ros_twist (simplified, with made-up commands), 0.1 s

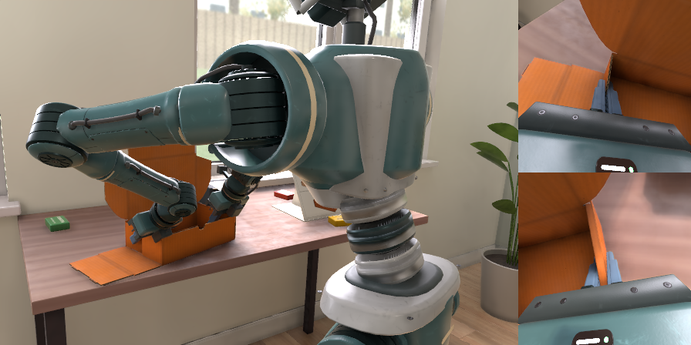R 486 -122 28, 58 -1 -82, -2 -100 -1, 9. L 512 111 38, 78 4 -63, 5 -100 0, 2. Base. Camera -316 641 410, 63 -75 -20, -76 -65 4

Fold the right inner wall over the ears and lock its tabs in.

right_twist: {linear: {x: -0.001, y: -0.003, z: -0.008}, angular: {x: -0.04, y: 0.01, z: 0.01}}
right_gripper: {position: 0.004}
left_twist: {linear: {x: 0.000, y: 0.000, z: 0.000}, angular: {x: 0.00, y: 0.00, z: 0.00}}
left_gripper: {position: 0.000}
cmd_vel: {linear: {x: 0.000, y: 0.000}, angular: {z: 0.00}}
